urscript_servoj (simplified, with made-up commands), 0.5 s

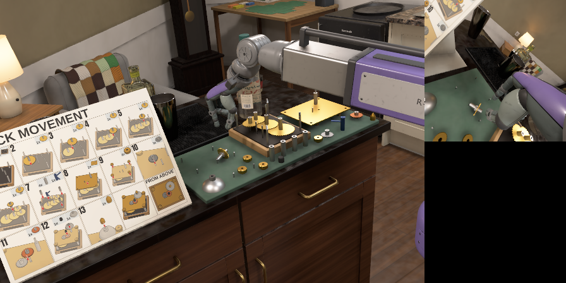R joints -35 96 133 4 -59 -7, 621 440 122, 0 0 -100, 75 66 0, 7, tips 15 29 122, 15 66 123, 6 35 86, -8 31 78, -18 31 69. Torso joints 710. Base. Camera -412 626 599, 88 -13 -45, -21 -97 -12
servoj([-0.6177, 1.6747, 0.133, 0.0745, -1.0346, -0.1178])
rq_move(237)
set_thumb([0.015, 0.029, 0.122])
set_index([0.015, 0.066, 0.123])
set_middle([0.006, 0.035, 0.086])
set_ring([-0.008, 0.031, 0.078])
set_little([-0.018, 0.031, 0.069])
set_torso([0.710])
set_base([0.000, 0.000, 0.0000])

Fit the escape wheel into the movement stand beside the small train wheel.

servoj([-0.6661, 1.6158, 0.133, 0.0226, -0.9654, -0.0378])
rq_move(232)
set_thumb([0.015, 0.028, 0.122])
set_index([0.015, 0.067, 0.122])
set_middle([0.006, 0.036, 0.087])
set_ring([-0.008, 0.031, 0.077])
set_little([-0.018, 0.032, 0.070])
set_base([0.000, 0.000, 0.0001])
